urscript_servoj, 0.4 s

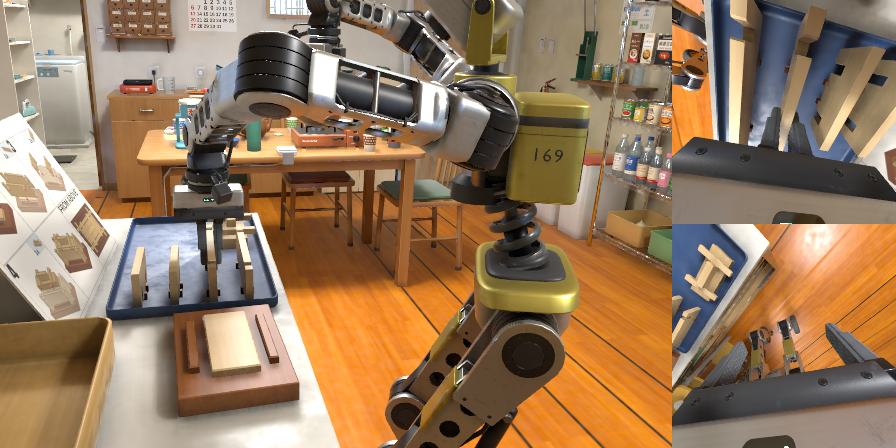R joints 128 50 -100 109 -61 101 -113, 374 -208 274, 0 0 -100, -14 -99 0, 110. L joints 110 37 -125 97 -75 67 -12, 467 191 52, 0 0 -100, 90 44 0, 12. Torso joints 392. Camera 63 1058 423, 20 -93 -31, -98 -22 2
servoj([2.2417, 0.8809, -1.7534, 1.8938, -1.0594, 1.7580, -1.9756]) # right
rq_move(0) # right
servoj([1.9239, 0.6420, -2.1815, 1.6856, -1.3172, 1.1628, -0.2141]) # left
rq_move(228) # left
set_torso([0.392])

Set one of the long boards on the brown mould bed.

servoj([2.2424, 0.8800, -1.7530, 1.8945, -1.0588, 1.7580, -1.9740]) # right
servoj([2.0491, 0.7372, -2.1374, 1.7339, -1.2563, 1.3003, -0.2641]) # left
rq_move(255) # left
